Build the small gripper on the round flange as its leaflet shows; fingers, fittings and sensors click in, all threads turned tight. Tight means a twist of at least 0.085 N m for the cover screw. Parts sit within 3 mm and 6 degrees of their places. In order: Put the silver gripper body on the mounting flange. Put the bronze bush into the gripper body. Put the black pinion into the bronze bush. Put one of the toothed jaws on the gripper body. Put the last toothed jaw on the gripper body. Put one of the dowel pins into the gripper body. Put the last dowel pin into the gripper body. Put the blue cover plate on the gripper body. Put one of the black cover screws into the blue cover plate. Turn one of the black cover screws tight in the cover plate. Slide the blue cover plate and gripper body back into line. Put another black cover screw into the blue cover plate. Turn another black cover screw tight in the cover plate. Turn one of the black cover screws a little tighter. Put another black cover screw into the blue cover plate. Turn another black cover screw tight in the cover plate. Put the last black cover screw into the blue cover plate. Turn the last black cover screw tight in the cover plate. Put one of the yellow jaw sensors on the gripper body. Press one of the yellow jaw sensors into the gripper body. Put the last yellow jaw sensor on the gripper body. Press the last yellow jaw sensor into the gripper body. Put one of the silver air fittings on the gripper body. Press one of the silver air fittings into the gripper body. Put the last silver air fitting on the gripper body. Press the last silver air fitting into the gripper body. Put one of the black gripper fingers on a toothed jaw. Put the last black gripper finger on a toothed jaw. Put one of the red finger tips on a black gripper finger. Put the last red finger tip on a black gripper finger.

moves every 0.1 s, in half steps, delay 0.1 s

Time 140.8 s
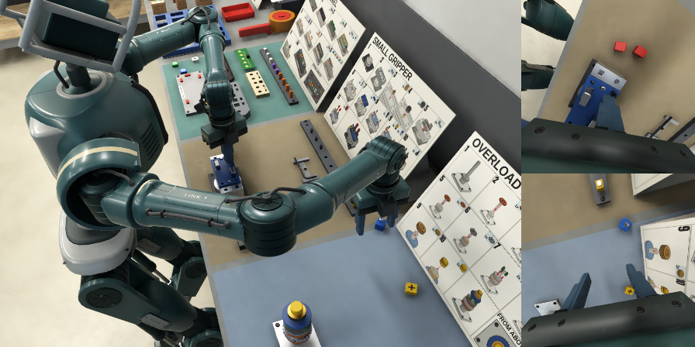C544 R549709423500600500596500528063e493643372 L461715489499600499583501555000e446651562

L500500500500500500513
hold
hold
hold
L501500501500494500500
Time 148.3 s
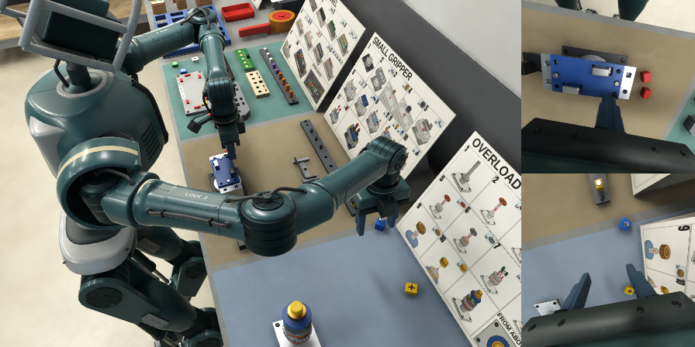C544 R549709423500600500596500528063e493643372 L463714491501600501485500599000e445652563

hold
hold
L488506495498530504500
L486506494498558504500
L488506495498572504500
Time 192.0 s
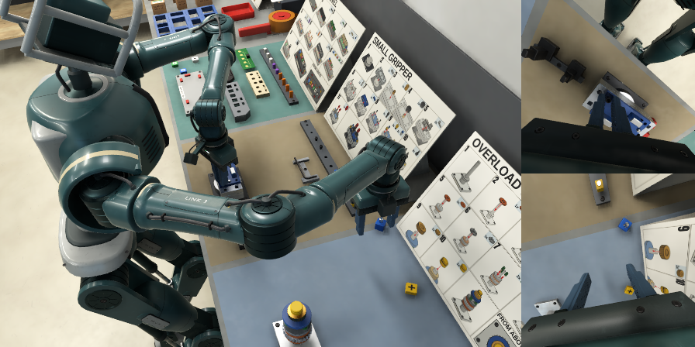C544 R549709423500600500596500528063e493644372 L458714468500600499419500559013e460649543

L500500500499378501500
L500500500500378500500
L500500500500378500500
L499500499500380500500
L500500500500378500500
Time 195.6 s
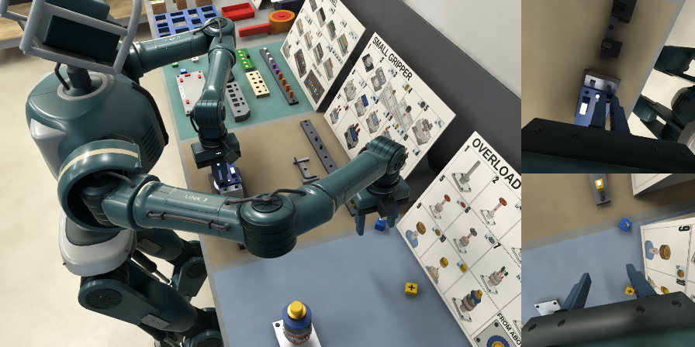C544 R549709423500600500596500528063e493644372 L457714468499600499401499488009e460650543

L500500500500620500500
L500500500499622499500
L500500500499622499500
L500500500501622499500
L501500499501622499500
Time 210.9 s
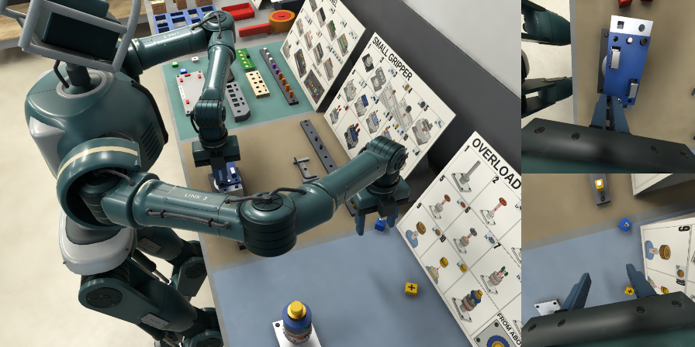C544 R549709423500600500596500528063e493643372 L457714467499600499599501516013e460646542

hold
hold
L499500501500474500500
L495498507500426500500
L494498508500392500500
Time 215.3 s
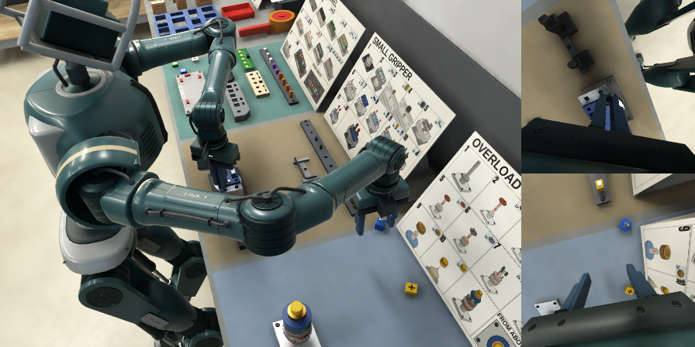C544 R548709423500600500596500528063e493643372 L457714466499600499419500559009e460650541

L498506504500622500500
L501506504500622500500
L501506504500622500500
Re499500499 L503506503500622500500e499488501
L503506503500622500500
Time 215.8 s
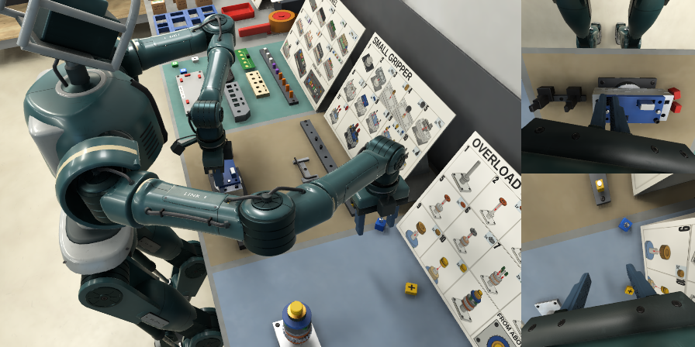C544 R548709423500600500596500528063e493643372 L456714468499600499516501599009e460647542

L505506503500622500500
L504506502500614500500
L503506500500572500500
L501506499500528500500
hold
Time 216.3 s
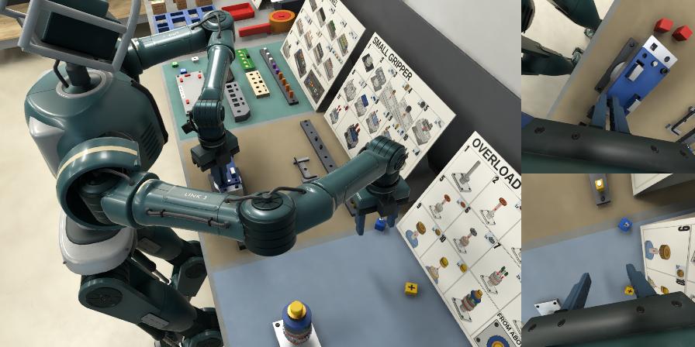C544 R549709423500600500596500528063e493643372 L457714468499600500579501561008e460646542

hold
L501506499500528500500
L503506500500554500500
L503506500500566500500
L503506500500564500500
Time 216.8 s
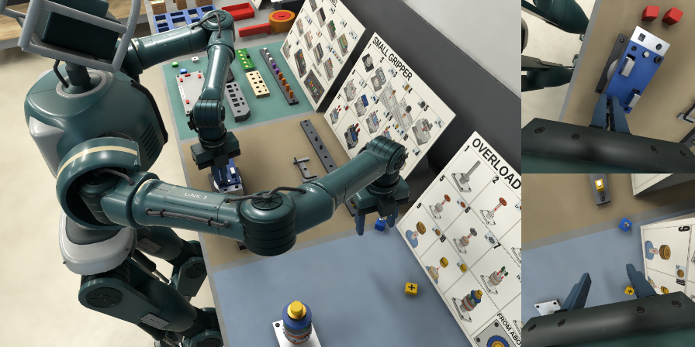C544 R549709423500600500596500528063e493643372 L457714469499600500594501534008e460646543

L503504500500542500500
hold
hold
hold
L500504500500502500510
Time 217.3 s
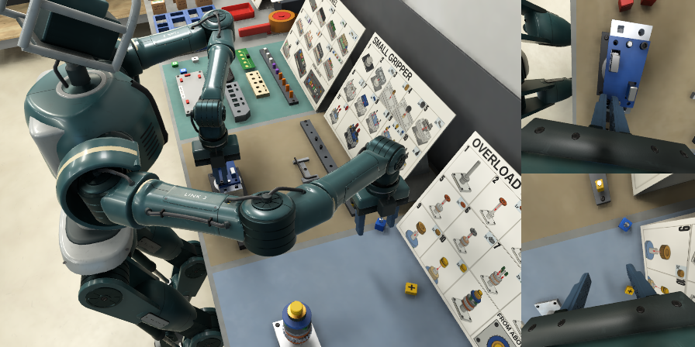C544 R549709423500600500596500528063e493643372 L457714469499600500599501517008e460645543

L500504500500502500505
hold
hold
L500504500500474500500
L499504499500428500500
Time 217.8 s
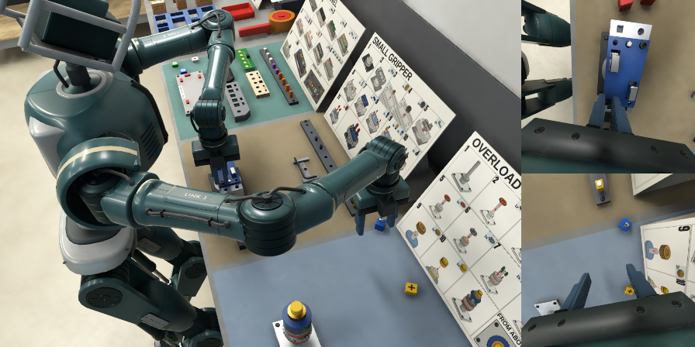C544 R549709423500600500596500528063e493643372 L457714468499600499597501522013e460646542

L497504500500392500500
L497504500500380500500e500502500
L496504501501378501500
L491504502500374503500
L493504498499374501500
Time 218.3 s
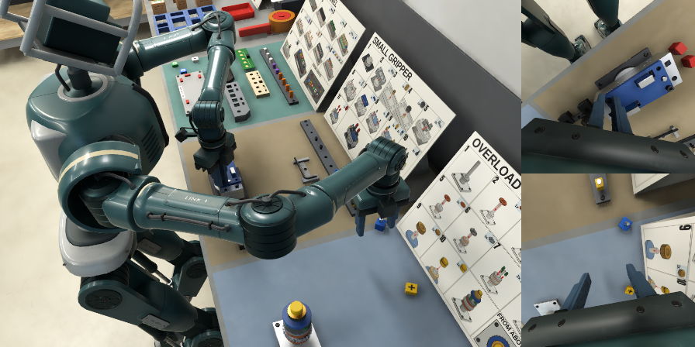C544 R549709423500600500596500528063e493644372 L456715468500600499532501595013e460647542

L499500496499378501500
L502500496499406501487
L501500499500452500500
hold
hold
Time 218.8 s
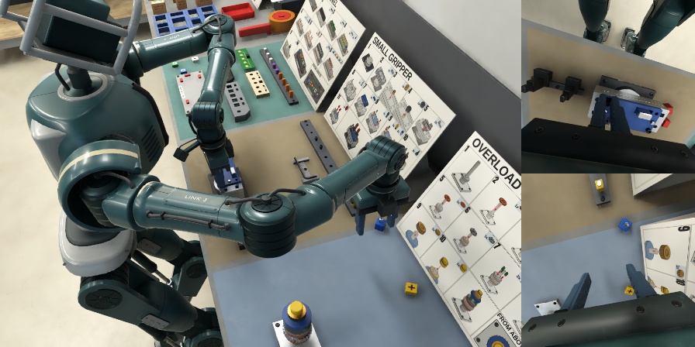C544 R549709423500600500596500528063e493644372 L456715467500600499467500594009e460648541

L500500500500522500500
L499500501500558500500
L500500503500566500500
L501500501500536500500
L501500499500510500500
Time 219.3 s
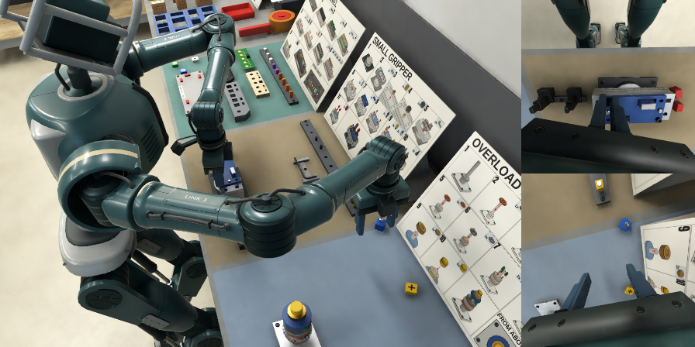C544 R549709423500600500596500528063e493644372 L456715467499600499501501600009e460648542

hold
hold
L501500499500530500500
L501500501500558500500
L501500501500570500500
L501500501500568500500
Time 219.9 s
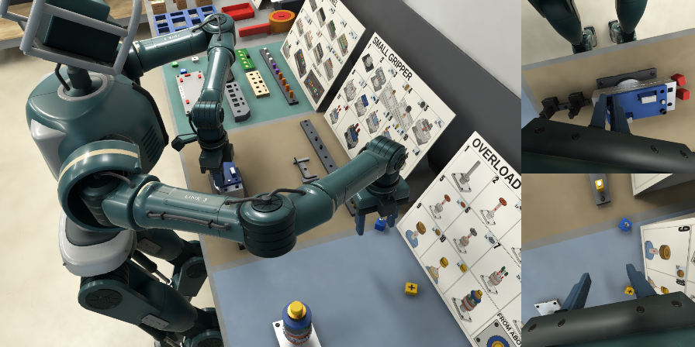C544 R549709423500600500596500528063e493644372 L456715468499600499527501596009e460647542

L500500500500544500500
hold
hold
hold
L500500497500502500510
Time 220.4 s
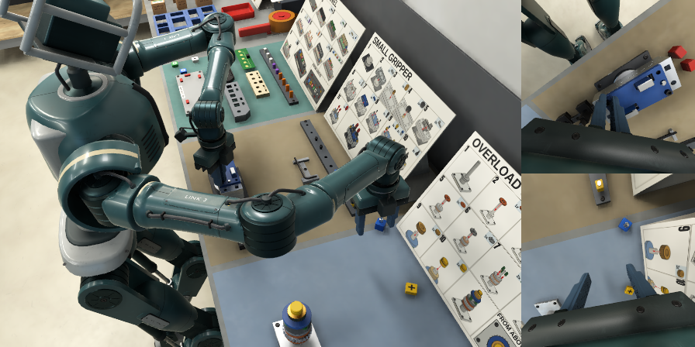C544 R549709423500600500596500528063e493644372 L456715468499600500551501586009e460647542

L500500497500500500504
L500490500
L500470503500496500500
L500464508500480500500
L501478516500452500500
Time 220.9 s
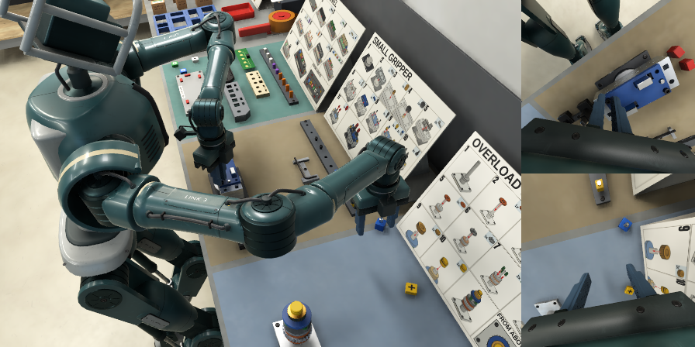C544 R549709423500600500596500528063e493644372 L457711468499600500549501587013e459645543

L503494524500430500500
L505498527499420499500
L504500529499418499500e483492529
L504500529500418500500
L504500529500416500500
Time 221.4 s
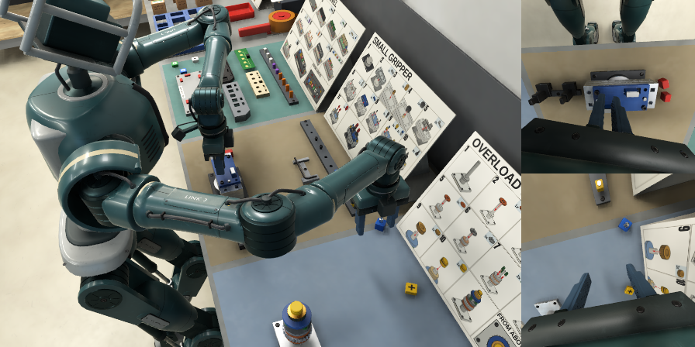C544 R549709423500600500596500528063e493644372 L457709475500600499485501599013e455643550

L504500529500414500500
L503502527500416500500
L503502527500416500500
L503500530500416500500
L503500530500416500500e480494523
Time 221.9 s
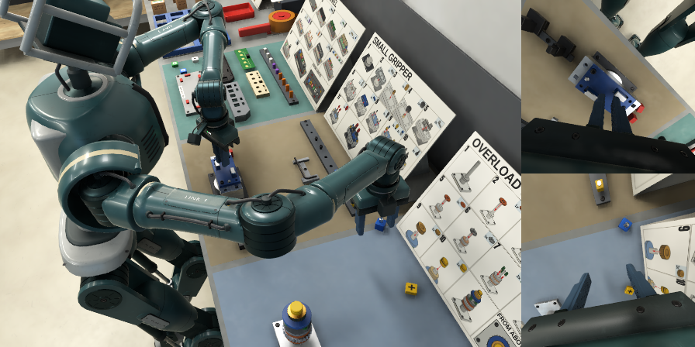C544 R549709423500600500596500528063e493644372 L458709481500600500425500566013e452644555

L504500529500416500500e480492523
L505500527500416500500
L503500527499416501500
L501500528497416500500
L503502527499422499500
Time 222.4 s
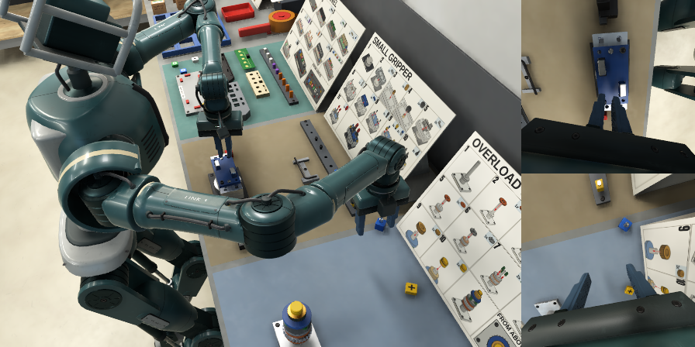C544 R549709423500600500596500528063e493644372 L459709489499600499401499487013e445644564

L504506523500430500500
L503512516501450501500
L501520507500474500500
L500520503e500504500
hold
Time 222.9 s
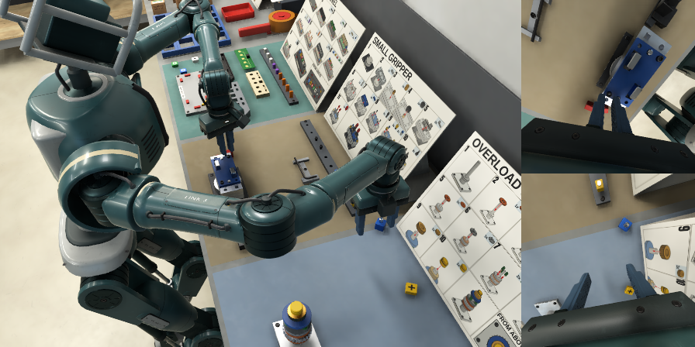C544 R549709423500600500596500528063e493644372 L460712494500600499417499445013e442646566

L500502500
hold
hold
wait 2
L500502500
L499504499501500501500
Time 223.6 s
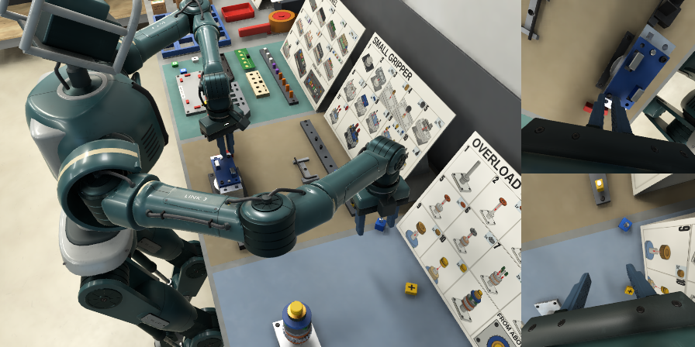C544 R549709423500600500596500528063e493644372 L460713494500600499416499445013e442645566

L499504499
hold
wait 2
L500502500
L500506500
L500508500500500500487
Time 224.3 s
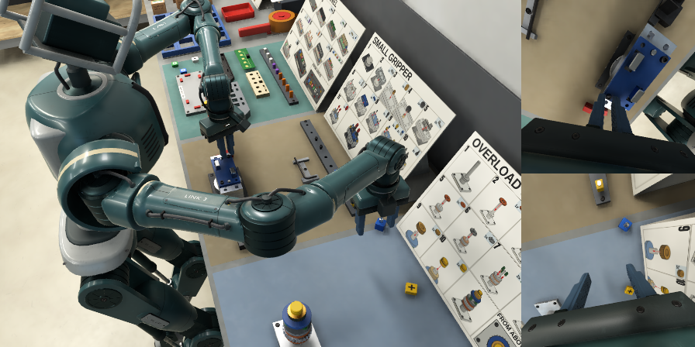C544 R549709423500600500596500528063e493644372 L460714493499600499416499445013e443646566

L500506500
hold
hold
L500506500500506500500
L501506501500542500500
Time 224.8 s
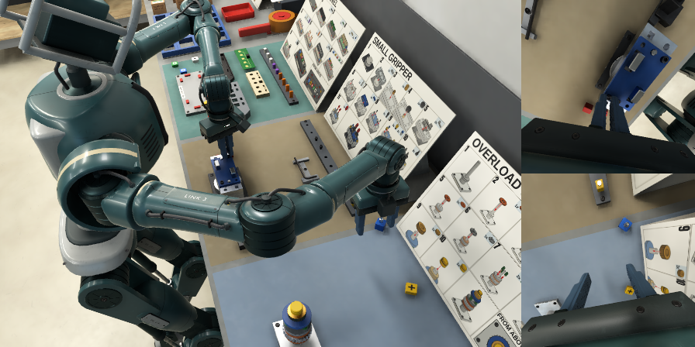C544 R549709423500600500596500528063e493644372 L459714493499600499416499446008e443646566

L504506502500582500500
L507506502500602500500
L507506502500606500500
L506506500500608500500e501494499
L507506499500610500500
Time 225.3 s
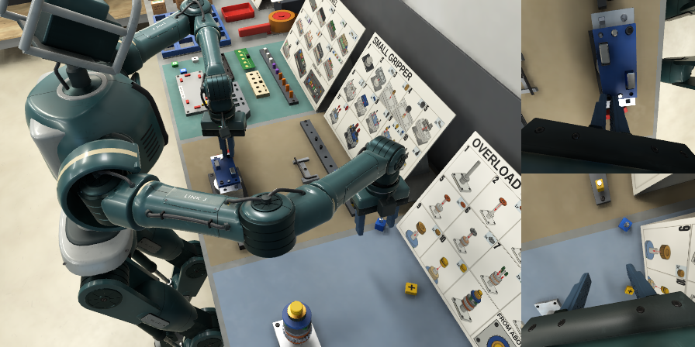C544 R549709423500600500596500528063e493644372 L461714494499600499404500528009e443646566

L506504498500610500500
L506504498500600500500
L504504499500564500500
hold
hold
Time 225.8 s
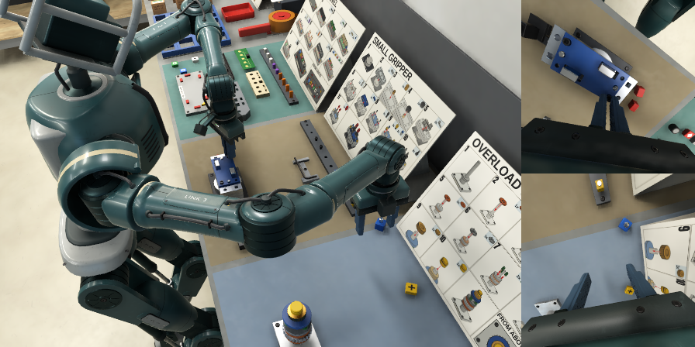C544 R549709423500600500596500528063e493644372 L461715493499600499443500582008e443645565

L501504499501502499500
hold
hold
L503504497500528500500
L503504497499558501500
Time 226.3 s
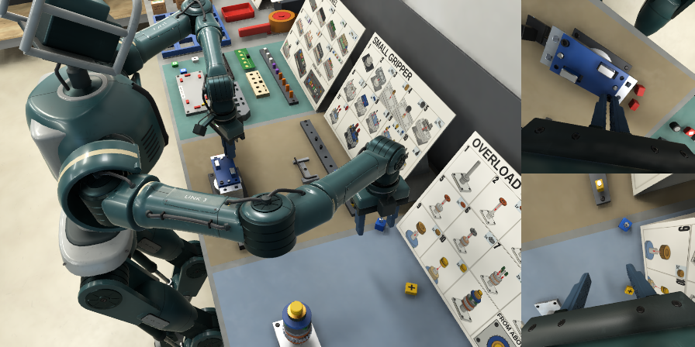C544 R549709423500600500596500528063e493644372 L461715493499600500449500586008e444645565

L503504495497572500500e503496495
L502504496499568499500
L502504496500544500500
L500504497500518500500
hold
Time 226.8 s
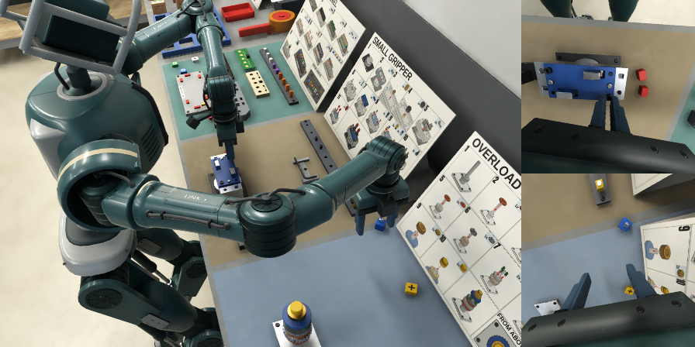C544 R549709423500600500596500528063e493644372 L462715493499600500491500600009e444644564

hold
L500504497500502500510
L500504497500502500504
L499500499
L500482500
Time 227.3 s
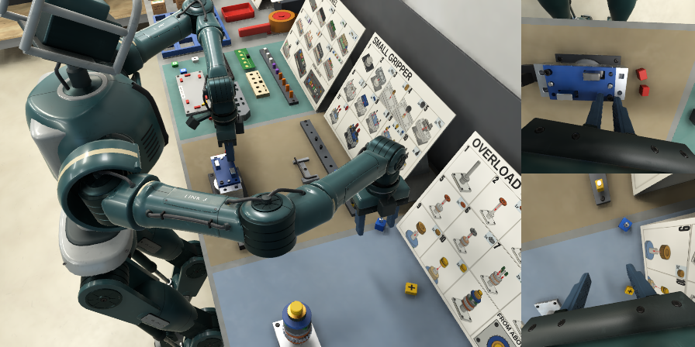C544 R549709423500600500596500528063e493644372 L462715492499600500492500600013e445644564

L505464503500498500500
L530462516500494500500
L559470530500488500511
L581490543500482500500
L591508548499480499500
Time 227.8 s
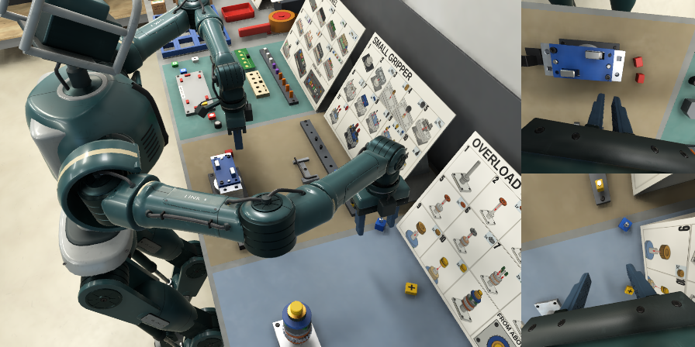C544 R549709423500600500596500528063e493644372 L473708498499600500484500599023e442642566

L593520551499480499500
L593522551500480500500e510510491
L595522549500480500500
L595520547500480497500
L594522548500480497500
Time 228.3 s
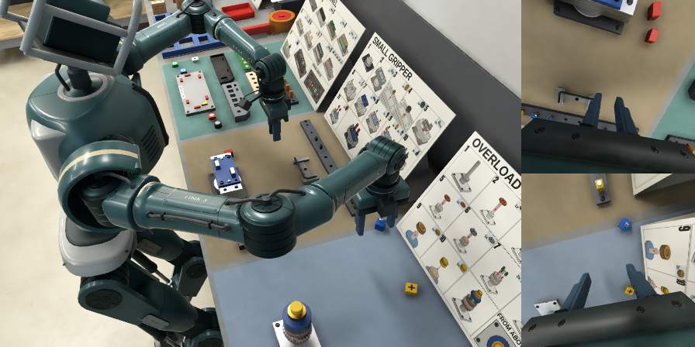C544 R549709423500600500596500528063e493644372 L498713511500600499466501594024e445645563

L594524548501480499500
L592526546501480499500
L587528543500482497500
L567528534500486497500
L547528523501490499500
